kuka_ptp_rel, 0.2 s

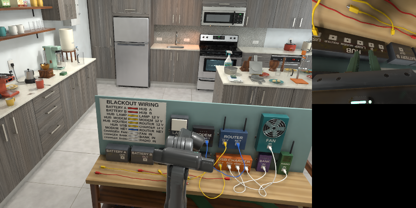R joints 5 4 99 22 47 -41, 486 -32 145, 52 24 -82, -43 90 -1, 22. Torso joints 313. Base. Camera -682 6 983, 91 10 -40, 12 -99 2

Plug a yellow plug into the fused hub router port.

PTP_REL {A1 -6.13, A2 1.99, A3 2.31, A4 -0.53, A5 -3.40, A6 0.55}
